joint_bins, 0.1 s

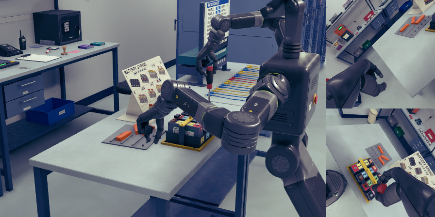R joints 143 54 -126 115 111 -69 29, 380 -223 308, -28 -12 -95, 87 39 -30, 25, tips 14 28 124, 23 67 125, 5 69 125, -10 41 57, -21 41 52. L joints 134 96 -127 128 76 -65 26, 366 371 201, 0 0 -100, -99 17 0, 6, tips 16 -32 124, 16 -62 126, 6 -43 74, -10 -40 66, -22 -39 59. Torso joints 374. Base. Camera -306 1658 792, 42 -85 -31, -90 -44 0

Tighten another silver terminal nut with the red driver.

127 127 131 131 120 118 175 26 128 128 128 128 128 128 128 128 128 128 128 128 128 128 128 128 128 128 128 128 128 128 16 128 128 128 128 128 128 128 128 128 128 128 128 128 128 128 129 128 128 128
